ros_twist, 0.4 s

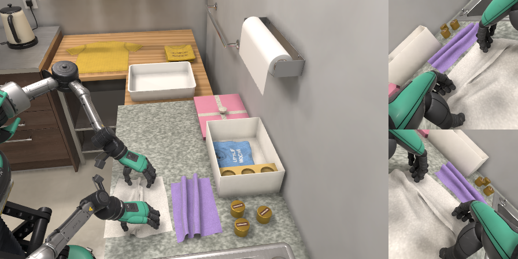R 511 -76 15, 1 5 -100, 97 24 2, 75, tips 15 2 124, 21 91 125, 4 92 125, -13 92 121, -27 93 107. L 511 93 15, 0 -5 -100, -97 25 -2, 54, tips 15 -12 124, 21 -81 125, 4 -82 125, -13 -83 122, -27 -84 109. Base. Camera 606 -669 890, 11 76 -64, 99 -14 0

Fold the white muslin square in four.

right_twist: {linear: {x: 0.000, y: 0.000, z: 0.000}, angular: {x: 0.00, y: 0.00, z: 0.00}}
right_gripper: {position: 0.054}
right_thumb: {thumb_x: 0.000, thumb_y: 0.032, thumb_z: 0.000}
right_index: {index_x: 0.000, index_y: -0.030, index_z: 0.000}
right_middle: {middle_x: 0.000, middle_y: -0.032, middle_z: 0.000}
right_ring: {ring_x: 0.000, ring_y: -0.033, ring_z: 0.000}
right_little: {little_x: 0.000, little_y: -0.042, little_z: 0.003}
left_twist: {linear: {x: 0.000, y: 0.000, z: 0.000}, angular: {x: 0.00, y: 0.00, z: 0.00}}
left_gripper: {position: 0.035}
left_thumb: {thumb_x: 0.000, thumb_y: -0.030, thumb_z: 0.000}
left_index: {index_x: 0.000, index_y: 0.031, index_z: 0.000}
left_middle: {middle_x: 0.000, middle_y: 0.030, middle_z: 0.000}
left_ring: {ring_x: 0.000, ring_y: 0.030, ring_z: 0.000}
left_little: {little_x: -0.001, little_y: 0.028, little_z: 0.000}
cmd_vel: {linear: {x: 0.000, y: 0.000}, angular: {z: 0.000}}
